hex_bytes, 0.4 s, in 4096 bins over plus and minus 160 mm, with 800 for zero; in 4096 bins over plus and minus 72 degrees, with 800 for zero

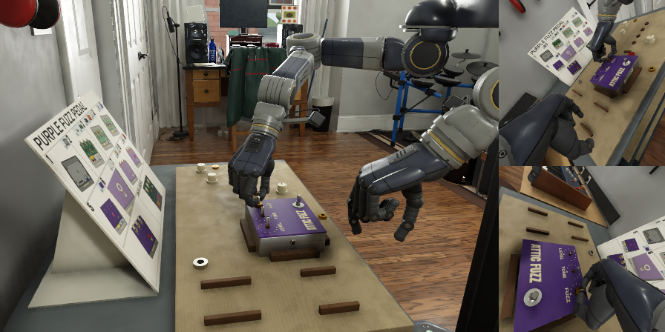R 19 341 717, 1 100 3, -49 3 -87, 2, tips 18 35 107, 18 60 108, 6 43 74, -10 40 66, -21 39 60. L 189 274 495, -2 100 1, 97 2 -25, 28, tips 15 -17 124, 15 -76 125, 6 -43 74, -10 -40 66, -21 -39 59. Base. Camera 405, 0 34 94, 100 -1 0

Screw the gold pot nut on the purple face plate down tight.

7FF8048448047FF736FC3800800800800800800800800800800800800800800800800800800800800800B6C800800800800800800800800800800800800800800800800800800
